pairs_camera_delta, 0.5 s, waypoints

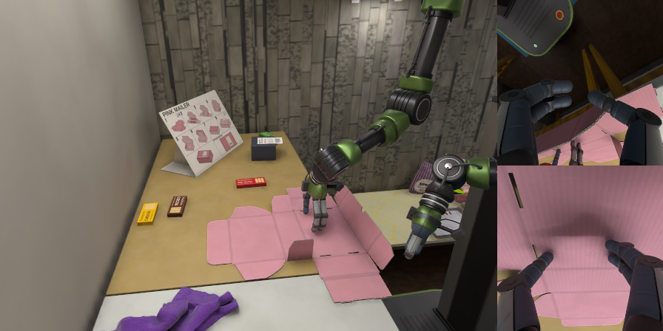R 201 168 1073, -5 92 40, 20 40 -89, 80, tips 0 -50 146, 12 45 147, -12 50 147. L 422 234 881, -12 87 48, -62 32 -72, 20, tips 0 19 129, 12 -18 131, -12 -18 131. Base. Camera 643, -4 -90 -43

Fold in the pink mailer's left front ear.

R: position x=+4 y=+11 z=+9 rotation rx=+0.7 ry=+0.4 rz=-0.1 grip=+8 thumb thumb_x=+0 thumb_y=-4 thumb_z=+0 index index_x=+0 index_y=+8 index_z=+2 middle middle_x=+0 middle_y=+0 middle_z=+0 | L: position x=-39 y=+28 z=-9 rotation rx=+0.2 ry=+5.2 rz=+2.3 grip=-1 thumb thumb_x=+0 thumb_y=+0 thumb_z=+0 index index_x=+0 index_y=-1 index_z=+0 middle middle_x=+0 middle_y=-1 middle_z=+0 | base forward=+1 left=+0 turn_left=+0.0
